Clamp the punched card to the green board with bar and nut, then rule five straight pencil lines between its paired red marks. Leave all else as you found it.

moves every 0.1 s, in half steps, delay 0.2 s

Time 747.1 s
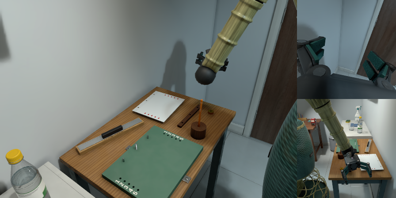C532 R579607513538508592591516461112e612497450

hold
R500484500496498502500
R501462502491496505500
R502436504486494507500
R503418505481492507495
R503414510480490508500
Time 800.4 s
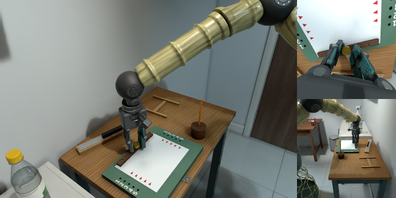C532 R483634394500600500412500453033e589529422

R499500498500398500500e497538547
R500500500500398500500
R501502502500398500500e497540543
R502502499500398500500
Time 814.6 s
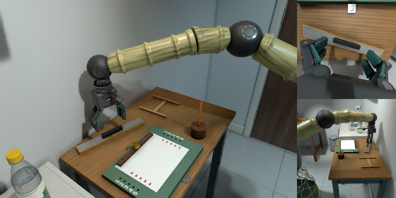C532 R456631420500600500420500440102e574556426

R501530502e496514506
R500516500e496506502
Re498502501
R500498500
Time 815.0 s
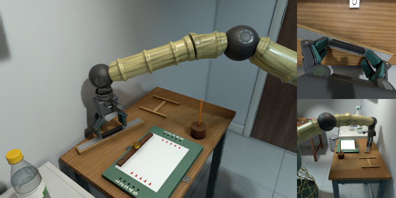C532 R456639421500600499420500441103e573559428

hold
R500500500502500499460
R500498500502500499460
R499498498500500500460
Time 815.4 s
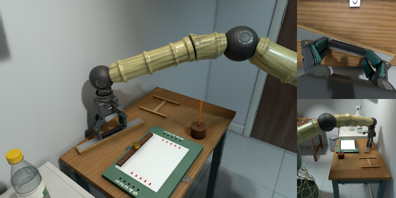C532 R456639421500600500420500441102e573560428

R500500500500500500460
R500500500500500500490
R500500500500500500490
R500500500500500500490
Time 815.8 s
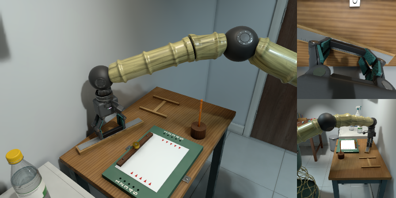C532 R456639421500600500420500441089e573560428

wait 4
R500482500
R500466500
R502452499
R505450498500498500500
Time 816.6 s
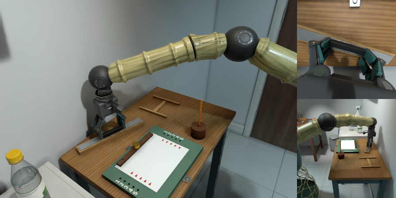C532 R456638421500600500420500441089e573559427

R516448486500486500500
R530452473500468500500e527462516
R535464466500440500500
R535476471497420499500
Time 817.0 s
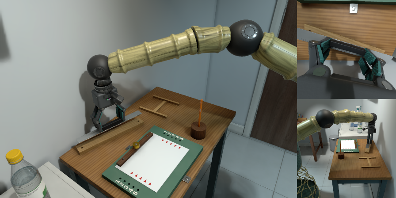C532 R457628419500600500422500437089e576553427

R533484472497412499500
R533486472498408501500e521492532
R533488470500408500500e519500533
R533492470499410498500e517504532
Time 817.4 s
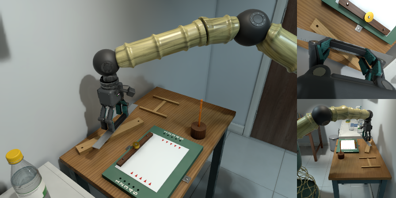C532 R465622413500600500466500406089e582547432

R533496470499410498500e516504530
R533496472498408501500e516504530
R533498470498408501500e515506528
R534500469499410498500e512510527
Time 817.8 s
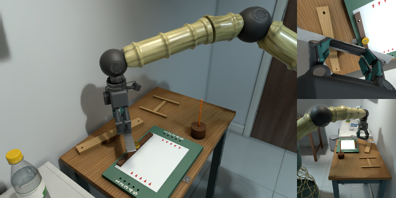C532 R472620406500600500533500406089e586547439

R534504469499410498500e510514526
R533506472500410500500e511516528
R532506473498410501500e510518526
R533508470497408499500e507520525
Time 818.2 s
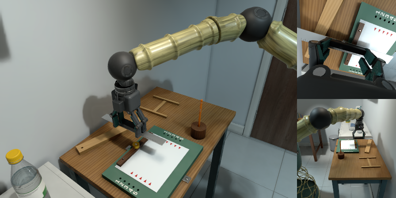C532 R479621400500600500586500449089e589549445

R531510471499408498500e504526524
R528512474500410500500e503524521
R528516474500410500500e503526521
R527518477498412501500e501528522
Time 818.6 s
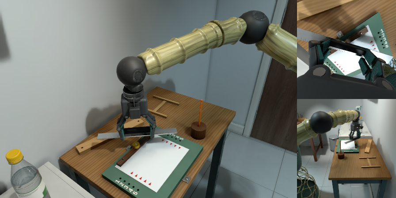C532 R486622394500600500599500515089e590553451

R522522481500426500500e499528518
R519526483499442498500
R510528489499466498500
R503528497
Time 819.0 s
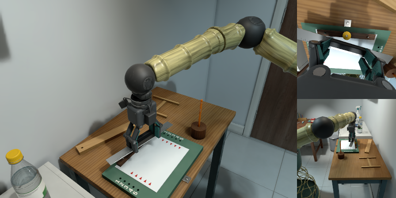C532 R491627389500600500571500571089e591559455

R500526500
R500520500
R502510499
hold
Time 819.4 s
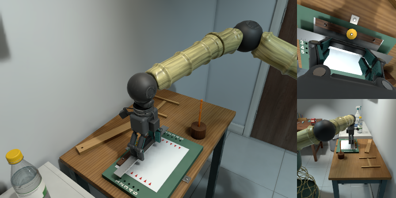C532 R492633388500600500559500580089e590562456

R500500500
hold
hold
hold
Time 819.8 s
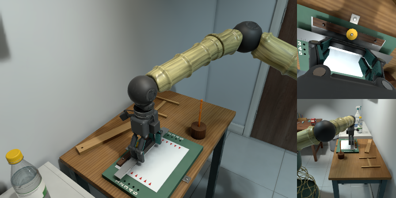C532 R493634388500600500560500580089e590563456

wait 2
R501498497501498502500
R500500496
R499504498
R500508500e497512503
R500510500
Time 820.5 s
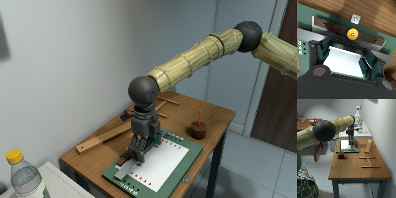C532 R493635387500600500559500581089e590562456

R500510500
R500508500
R499510498500500500500
R500510500
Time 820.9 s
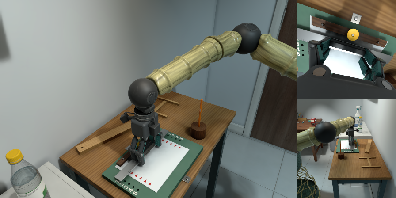C532 R493637387500600500559500581089e589564456

R500506500
hold
hold
R500502500500500500514
hold
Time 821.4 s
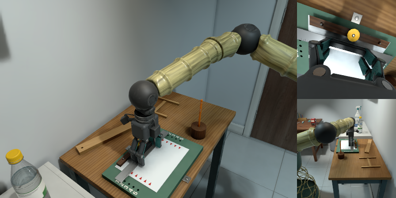C532 R493638387499600500559500581089e589565457

hold
hold
R501492497
R503480497
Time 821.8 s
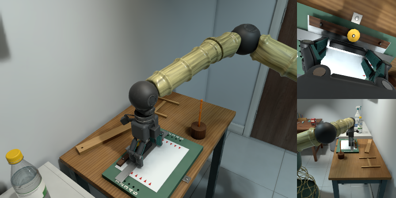C532 R493639387499600500559500581103e589565457

R506466495
R508456494e507480497
R513442499501498502490e513474501
R519426507502496505500e529462511
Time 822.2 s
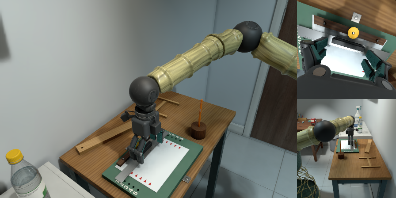C532 R494633386499600500559500581103e590563456

R532410516503492512482e547450522
R544402524506488517500e565446532
R554404533506486519489e581446543
R566410538507484521500e592450548
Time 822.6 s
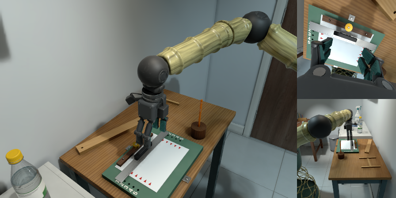C532 R499617389493600502555502583083e596555459

R577422544510484522490e603458554
R586434549510484522500e611470557
R592450553509484520489e618482561
R598464557512484521500e625494562
